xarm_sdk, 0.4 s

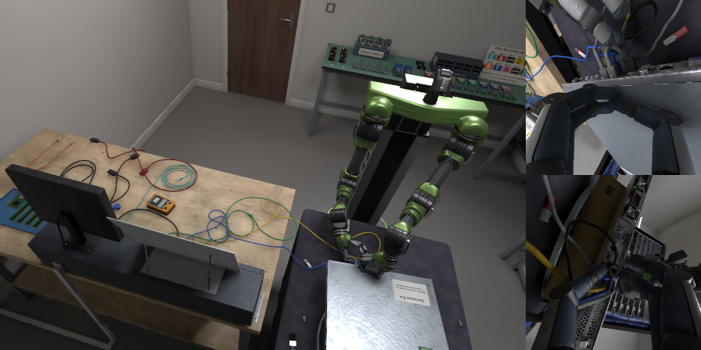R 656 -163 902, 75 65 12, -44 36 83, 23, tips 0 -18 146, 12 31 147, -12 13 146. L 728 -166 938, 5 -52 -85, 38 80 -47, 0, tips 0 3 127, 12 -5 128, -12 -5 130. Base. Camera 1465 -524 2107, -70 -11 -70, -24 97 8
right.set_servo_cartesian([656.0, -162.7, 901.5, 81.7, 33.4, 126.0])
right.set_gripper_position(152)
right.move_thumb(0.0, -17.6, 145.8)
right.move_index(11.5, 30.9, 146.6)
right.move_middle(-11.5, 13.4, 146.0)
left.set_servo_cartesian([727.6, -166.4, 937.7, -151.2, 14.2, 161.9])
left.set_gripper_position(0)
left.move_thumb(0.0, 3.2, 126.7)
left.move_index(11.5, -5.4, 128.2)
left.move_middle(-11.5, -4.5, 130.2)
base.move(0.0, 0.0, 0.0)

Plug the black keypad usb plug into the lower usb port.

right.set_servo_cartesian([644.8, -169.9, 901.6, 81.8, 33.4, 126.1])
right.set_gripper_position(150)
right.move_thumb(0.0, -17.2, 145.6)
right.move_index(11.5, 30.5, 146.4)
right.move_middle(-11.5, 13.7, 145.5)
left.set_servo_cartesian([727.7, -166.6, 933.2, -151.2, 14.2, 161.9])
left.move_thumb(0.0, -4.5, 121.6)
left.move_index(11.5, 3.1, 125.7)
left.move_middle(-11.5, 3.1, 125.6)
